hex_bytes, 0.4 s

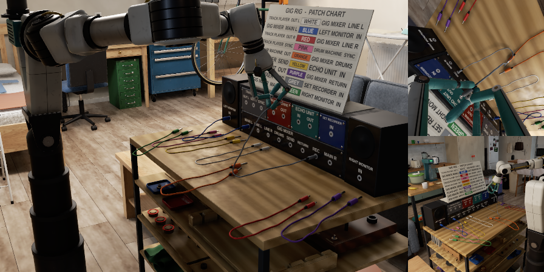R 191 374 1344, 28 95 17, -79 12 61, 28, tips 0 -10 175, -38 -22 122, -6 5 173. Base. Camera 569, -1 31 95, 100 2 0

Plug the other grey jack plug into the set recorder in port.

98244A8C581781B858ED1800800800800800800800800800800800800
